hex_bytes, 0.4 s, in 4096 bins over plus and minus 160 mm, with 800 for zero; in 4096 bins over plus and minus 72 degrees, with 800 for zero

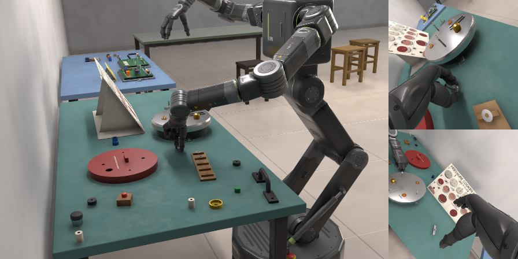R -89 252 1971, 0 100 0, -81 0 -58, 96, tips 15 -12 123, 21 106 124, 4 106 125, -13 107 122, -28 104 102. L -80 594 1464, 0 100 0, 29 0 -96, 17, tips 15 -30 124, 24 -62 125, 7 -62 125, -10 -40 62, -21 -39 56. Base. Camera 609, -2 34 94, 100 5 0

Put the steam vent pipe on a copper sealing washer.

8008008008008008000008008008008008008008008008008008008008008008008067FF7B6800800800FA280580580D8008008008008008008028027DE7F97FF7EC800800800
